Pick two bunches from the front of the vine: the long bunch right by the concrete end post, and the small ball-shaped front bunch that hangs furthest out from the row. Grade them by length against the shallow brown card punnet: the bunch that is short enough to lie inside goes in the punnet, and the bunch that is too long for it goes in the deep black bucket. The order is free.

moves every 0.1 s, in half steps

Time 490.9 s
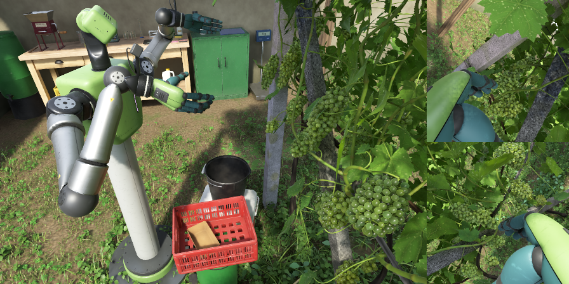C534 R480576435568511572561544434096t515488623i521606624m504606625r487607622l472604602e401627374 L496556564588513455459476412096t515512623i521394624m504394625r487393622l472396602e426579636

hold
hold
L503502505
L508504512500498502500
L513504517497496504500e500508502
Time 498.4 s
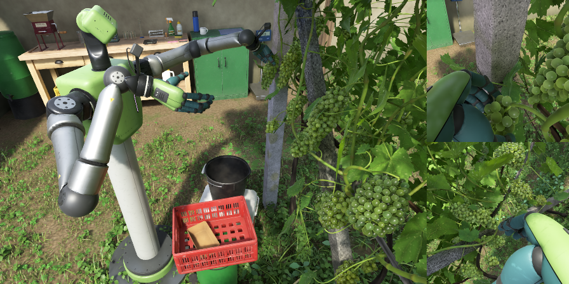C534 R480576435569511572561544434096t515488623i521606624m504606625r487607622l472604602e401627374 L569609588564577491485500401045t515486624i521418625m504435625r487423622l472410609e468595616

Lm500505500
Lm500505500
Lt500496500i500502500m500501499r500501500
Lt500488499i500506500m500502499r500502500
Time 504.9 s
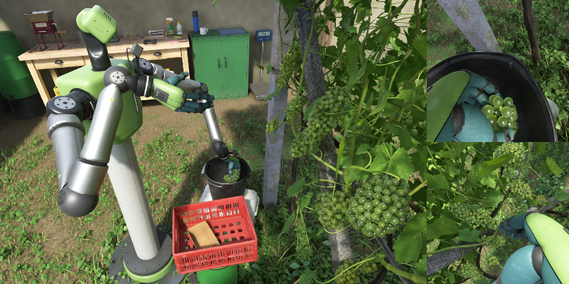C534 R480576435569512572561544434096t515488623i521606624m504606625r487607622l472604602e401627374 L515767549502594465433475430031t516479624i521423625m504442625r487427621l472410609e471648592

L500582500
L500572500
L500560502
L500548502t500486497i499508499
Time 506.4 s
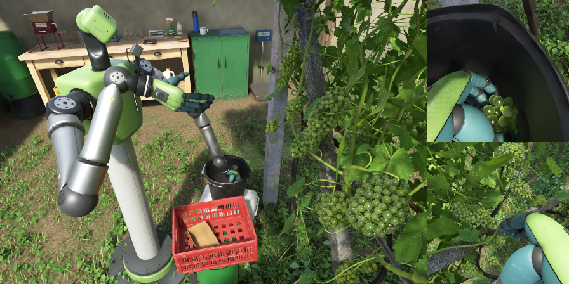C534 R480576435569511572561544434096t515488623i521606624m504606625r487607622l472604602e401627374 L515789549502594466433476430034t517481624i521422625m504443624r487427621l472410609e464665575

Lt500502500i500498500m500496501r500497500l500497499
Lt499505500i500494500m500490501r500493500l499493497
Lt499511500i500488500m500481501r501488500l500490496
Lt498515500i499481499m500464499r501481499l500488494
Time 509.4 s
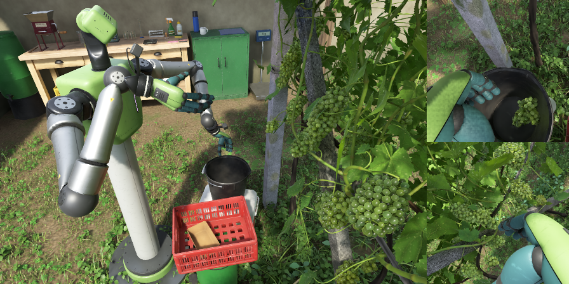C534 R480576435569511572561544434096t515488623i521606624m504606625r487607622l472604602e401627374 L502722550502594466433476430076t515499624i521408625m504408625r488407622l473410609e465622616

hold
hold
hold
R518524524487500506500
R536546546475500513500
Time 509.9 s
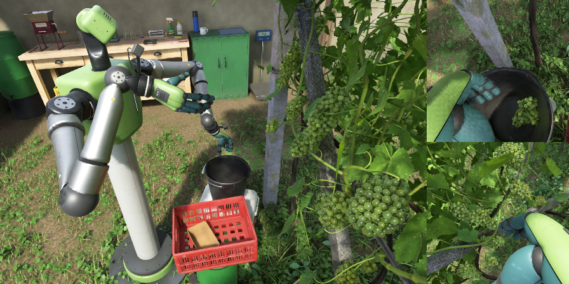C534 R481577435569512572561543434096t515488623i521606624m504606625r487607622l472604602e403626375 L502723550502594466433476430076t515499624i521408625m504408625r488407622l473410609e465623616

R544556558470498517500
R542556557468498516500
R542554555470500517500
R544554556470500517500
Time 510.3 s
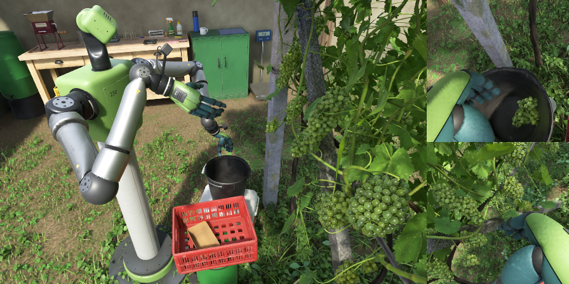C534 R491591448564539566556534425096t515488623i521606624m504606625r487607622l472604602e416622381 L502723550502594466433476430076t515499624i521408625m504408625r488407622l473410609e465623616

R546554556468500516500
R548554554471500515500
R552554557471500515500
R556552556470498517500e554472556
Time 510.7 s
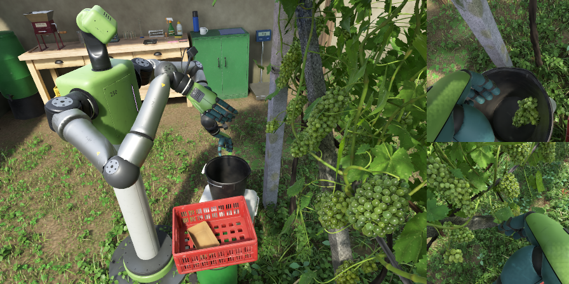C534 R502604460558560555553523418096t515488623i521606624m504606625r487607622l472604602e429618392 L502723550502594466433476430076t515499624i521408625m504408625r488407622l473410609e465623616

R561550555468498516500e555468562
R565550555468500516500e554466568
R569548554471500515500e548450567
R574544551473500515500e545450572
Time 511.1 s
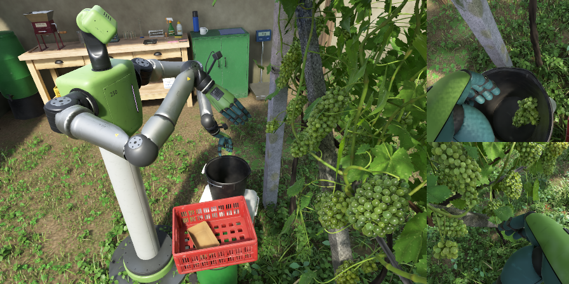C534 R516616471549578539552510415096t515488623i521606624m504606625r487607622l472604602e440610406 L502723550502594466433476430076t515499624i521408625m504408625r488407622l473410609e465623616

R576542548473500513500e543464584
R574540547473500513500
R565536541477500512500e530476587
R552528535482500509500e520466573
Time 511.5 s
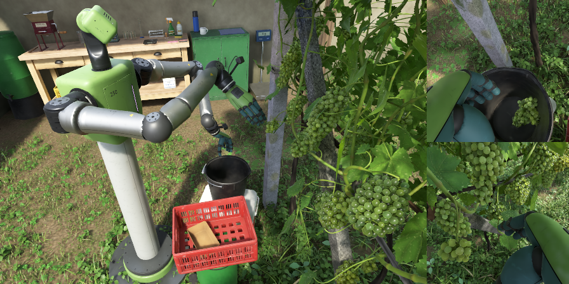C534 R531625480540589523551499414096t515488623i521606624m504606625r487607622l472604602e449603425 L502723550502594466433476430076t515499624i521408625m504408625r488407622l473410609e465623616

R531516518489500504500e510474543
hold
R500500500
hold
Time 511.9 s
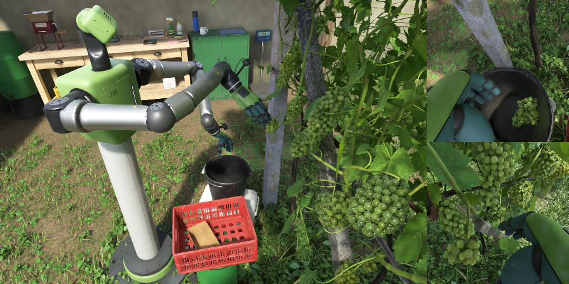C534 R535627482538591518551496414096t515488623i521606624m504606625r487607622l472604602e450600430 L502723550502594466433476430076t515499624i521408625m504408625r488407622l473410609e465623616

hold
hold
R529532510e504494521
R555560519e509504549
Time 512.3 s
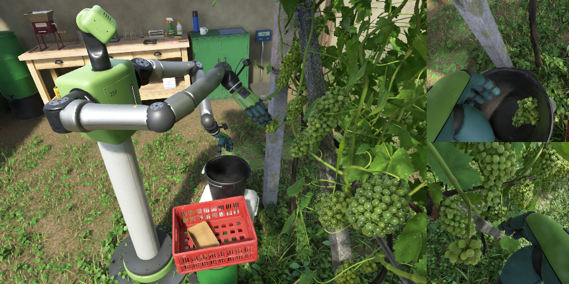C534 R538630483538591519551496414096t515488623i521606624m504606625r487607622l472604602e450599432 L502722550502594466433476430076t515499624i521408625m504408625r488407622l473410609e465623616

R564560519e509518559
R555546513e507520556
R544530507500500500500
R534522505
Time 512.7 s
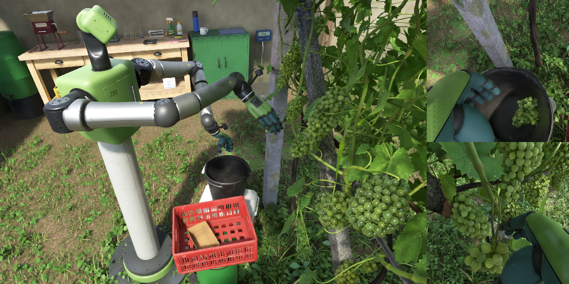C534 R550640486538591519551496414096t515488623i521606624m504606625r487607622l472604602e452602444 L502723550502594466433476430076t515499624i521408625m504408625r488407622l473410609e465623616

R520512502
hold
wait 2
Rt500502501i500498501m500497500r500497500l500498501
Rt500505501i500495501m500495500r500495500l500497502
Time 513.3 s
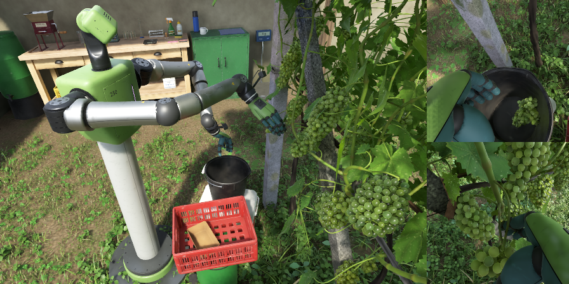C534 R552641486538591519551496414096t515488623i521605624m504606625r487606622l472604602e452603447 L502723550502594466433476430076t515499624i521408625m504408625r488407622l473410609e465623616

Rt500504501m500495500r500495500
Rt500505501i500494500m500495500r500495500
Rt500506500i500495500m500495500r500495500l500497502
Ri500495500m500495500r500495500l500496502
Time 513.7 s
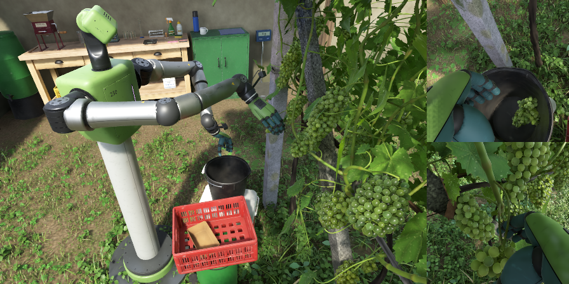C534 R552641486538591519551496414088t515495625i521597625m504599625r488599622l472601604e452603447 L502723550502594466433476430076t515499624i521408625m504408625r488407622l473410609e465623616

Rt500504500i500495500m500495500r500495500
Rt500505500i500495500m500495500r500495500
Rt500506500i500495500m500495500r500495500l501498501
Ri500495500m500495500r500495500
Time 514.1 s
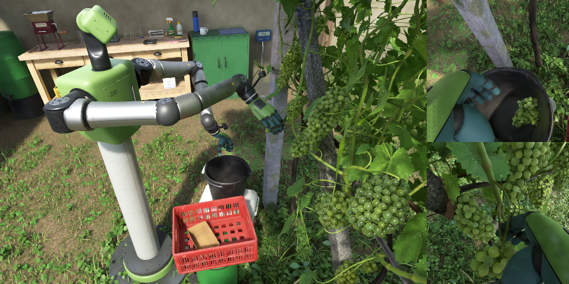C534 R552641486538591519551496414078t515500624i521592625m504594625r488594622l472598606e452603447 L502723550502594466433476430076t515499624i521408625m504408625r488407622l473410609e465623616

Rt500505500i500495500m500495500r500495500l500498501
Rt500505500i500495500m500495500r500495500l500496502
Rt500505500i500495500m500495500r500495500
Rt500505500i500495500m500495500r500495500l500496502
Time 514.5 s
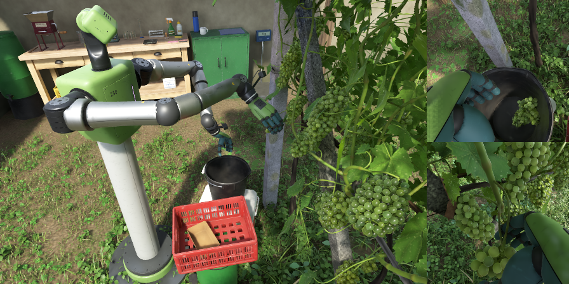C534 R552641486538591519551496414064t515507624i521585625m504587625r488587622l472593608e452603447 L502723550502594466433476430076t515499624i521408625m504408625r488407622l473410609e465623616

Rt500504500i500495500m500495500r500495500l500496501
Rt500504500i500495500m500495500r500495500l500496501
Rt500504500i500495500m500495500r500495500l500496500
Rt500504500i500495500m500495500r500495500l500499499
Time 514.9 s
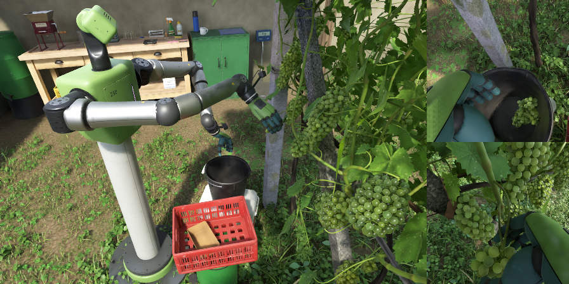C534 R552641486538591519551496414053t515512624i521579625m504581625r488581622l473585610e452603447 L502723550502594466433476430076t515499624i521408625m504408625r488407622l473410609e465623616

Rt500504500i500495500m500495500r500495500l499501499
Rt500504500i500495500m500495500r500495500l499502499
Rt500499500i500495500m500495500r500495500l499503498
R500500500i500495500m500495500r500495500l499503498
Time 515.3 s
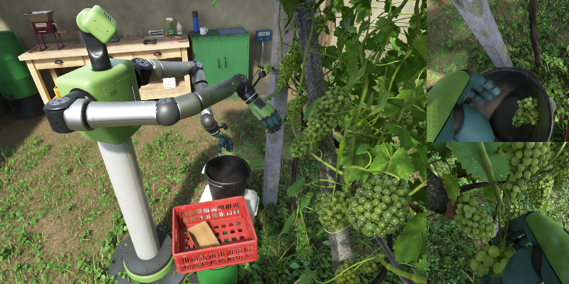C534 R552641486538591519551496414045t515514624i521573625m504575625r488575622l473582611e452603447 L502723550502594466433476430076t515499624i521408625m504408625r488407622l473410609e465623616

Ri500495500m499500500r499500500l499508498
Ri500495500m500501500r500501500
Ri500495500
Ri500495500
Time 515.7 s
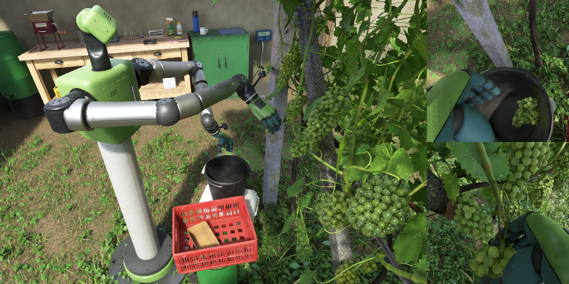C534 R552641486538591519551496414044t515513624i521568625m504575626r487575622l472590609e452603447 L502723550502594466433476430076t515499624i521408625m504408625r488407622l473410609e465623616

Ri500495500
Rt500508499i500496499m500497499r500499500
Rt500509499
Rt500509499i500496498m500497499
Rt501509500i500494499m500497500r500499500
Rt502509499i500493498m500496499r500498500
Rt502510499m500495499
R502502502t502511499i500492498m500494499r500498499
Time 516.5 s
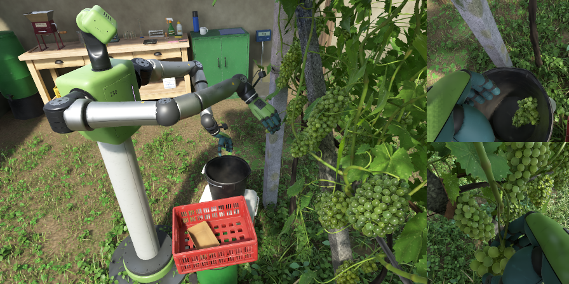C534 R552641486538591519551496414037t514517624i521566625m504574625r488574622l472590609e452603447 L502723550502594466433476430076t515499624i521408625m504408625r488407622l473410609e465623616

R502510502500500502500t502512498i500492498r500497499
R502522502499500504500t503514498i500491498
R502534502498500508500t503515498i500491498r500498500
R501546504498500510500t504515498m500496499
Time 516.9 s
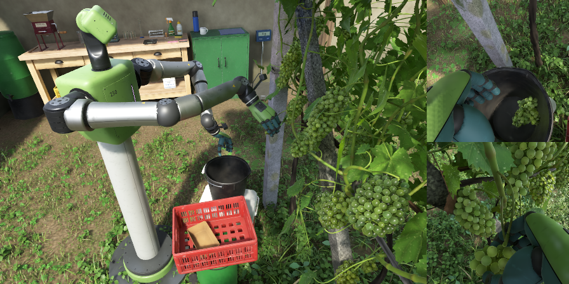C534 R552646486534592518552498415033t515520624i521565625m504571625r488571621l472590609e452605449 L502723550502594466433476430076t515499624i521408625m504408625r488407622l473410609e465623616

R500542500498500510500t501517497i499489498m500495499r500499500
R491538496498500508500t500513498i499490498m500496499
R476540495499500506500i499490498m500495499r500499500 L500500500
R462540495499500504500i500490497
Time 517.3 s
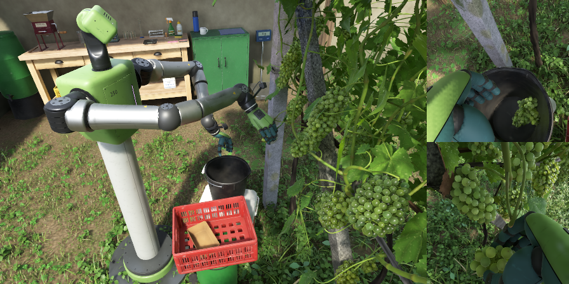C534 R549655486529594517552500415031t514521624i521564626m504570625r488570621l472590609e452609449 L502723550502594466433476430076t515499624i521408625m504408625r488407622l473410609e465623616

R451534492e497514442
R447530492
R462518495t501514497r500499500
Rt501516497i499490497
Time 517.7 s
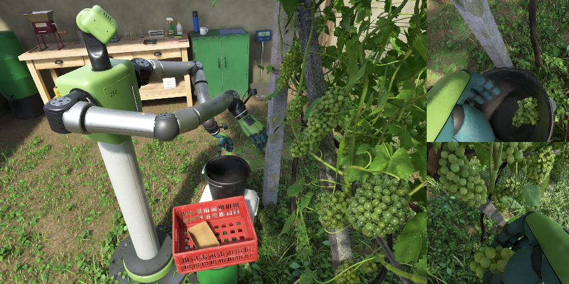C534 R540660485529594518552500415030t514521624i521563626m504569625r488570621l472590609e451612438 L502723550502594466433476430076t515499624i521408625m504408625r488407622l473410609e465623616

Rt501514497i499491497m500497499
Rt501513497r500499500
R496504497
R473534491500496502500
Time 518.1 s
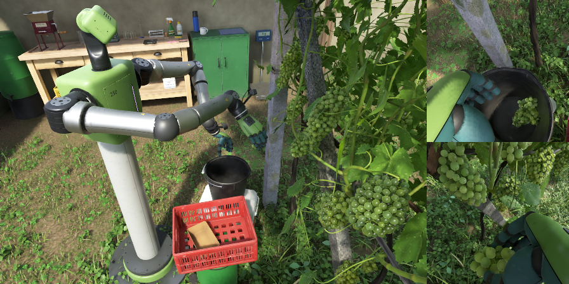C534 R539661485529594518552500415030t514521624i521563625m504570625r488569621l472590609e451613438 L502723550502594466433476430076t515499624i521408625m504408625r488407622l473410609e465623616

R446568483499492504500
R435584479499490504500
R435584479499490504500e474562444
R435584479499490506500e471562449
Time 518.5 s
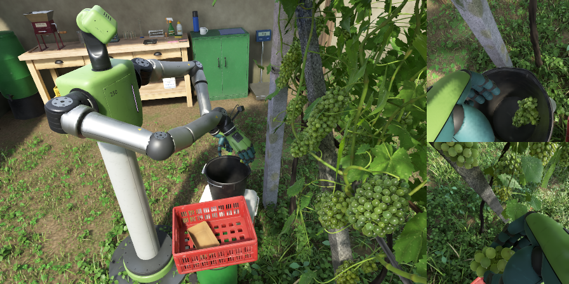C534 R527677481526595518558500418030t514521624i521563625m504570625r488569621l472590609e447623426 L502723550502594466433476430076t515499624i521408625m504408625r488407622l473410609e465623616

R435584479499490506500e470552453
R434584481499488504500e470542457
R434584481499488504500e469540459
R435584479499490504500e469538463
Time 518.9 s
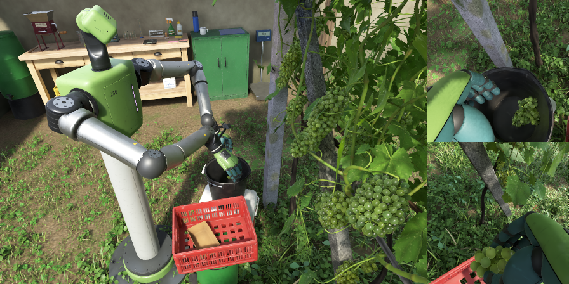C534 R510698476520596520565502424030t514521624i521563625m504570625r488569621l472590609e440634416 L502723550502594466433476430076t515499624i521408625m504408625r488407622l473410609e465623616

R435584479497490504500
R435584479497490504500
R435582479499490504500e467536473
R435584479499490506500e466532475
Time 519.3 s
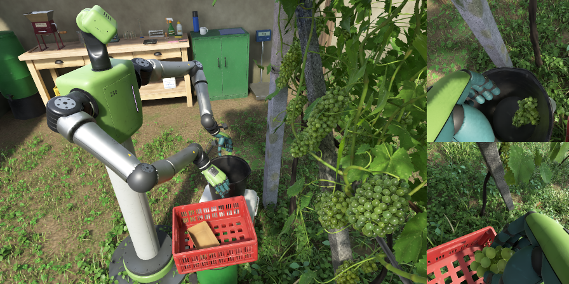C534 R498714472517597520570502428030t514521624i521563625m504570625r488569621l472590609e432642410 L502723550502594466433476430076t515499624i521408625m504408625r488407622l473410609e465623616

R435584479499490506500e466534477
R434584481499490504500e465534481
R433584479499488504500e465534483
R435584479497488504500e464534485
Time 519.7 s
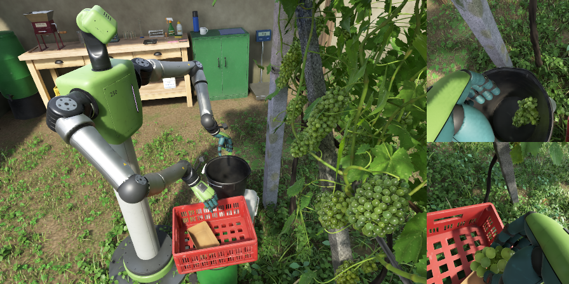C534 R481735467511597520576504435030t513521624i521563625m504570625r488569621l472590609e424649406 L502723550502594466433476430076t515499624i521408625m504408625r488407622l473410609e465623616

R437582479497490504500e465532489
R443574481499492504500e469528492
R452560484500492502500e474524495
R473534493
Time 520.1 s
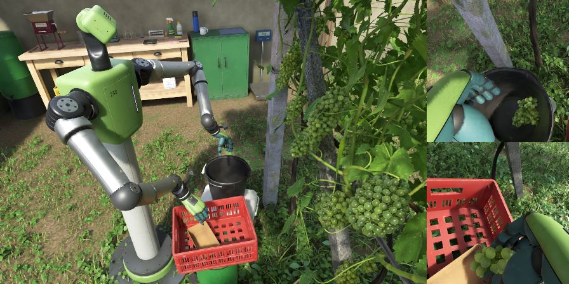C534 R470750464508598519580505440030t513521624i521563625m504570625r488569621l472590609e417656404 L502723550502594466433476430076t515499624i521408625m504408625r488407622l473410609e465623616

hold
hold
hold
hold
R499542506
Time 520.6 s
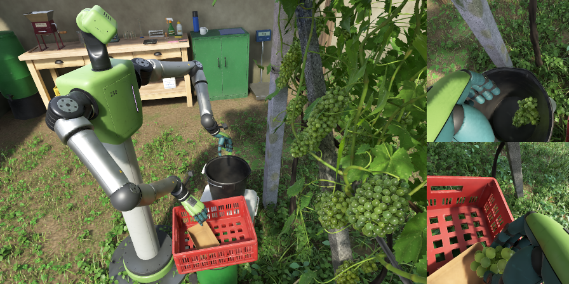C534 R470750464508598519580505440030t513521624i521563625m504570625r488569621l472590609e417656404 L502723550502594466433476430076t515499624i521408625m504408625r488407622l473410609e465623616

R498584510500498502500e491542545
R496602509t501514497m501497499e491548557
R501598506t500513497
R499600504500500498500t501515497i500490497m501496499e467558563
